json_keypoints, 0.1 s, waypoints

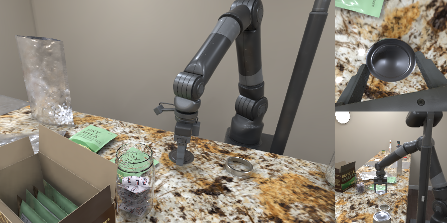R 262 468 56, 0 0 -100, 13 -99 0, 80. Camera 140 1046 453, 27 -88 -40, -95 -32 6
{"arm": {"points": [261.6, 467.4, 175.5, 255.3, 517.0, 55.5, 268.5, 418.1, 55.5]}}

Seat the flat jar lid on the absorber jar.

{"arm": {"points": [267.9, 489.0, 230.3, 262.0, 533.1, 110.1, 273.9, 444.1, 110.4]}}
